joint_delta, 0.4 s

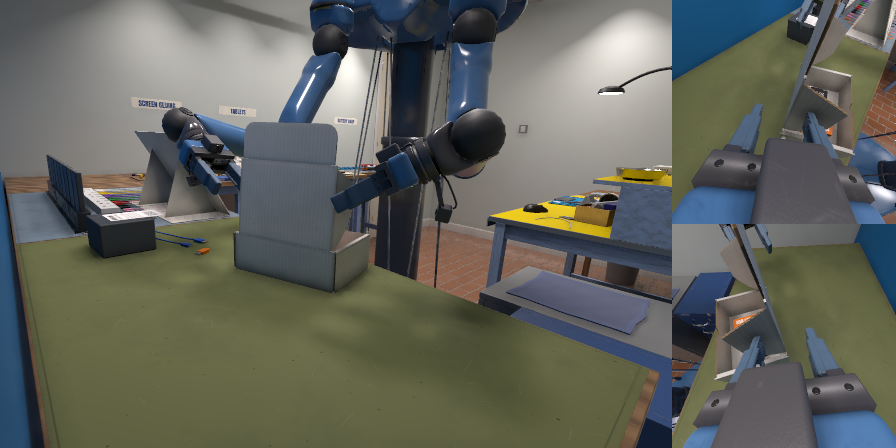R joints 11 27 75 59 -94 -84, 631 -132 170, 20 83 -51, 98 -19 8, 60. L joints 11 28 73 60 -95 -85, 635 128 170, 18 -84 -51, -98 -16 -9, 60. Torso joints 695. Base. Camera 1171 380 272, -87 -44 -23, -46 89 4

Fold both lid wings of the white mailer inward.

R474514477500466414483 L474513478498467418480 B500500500
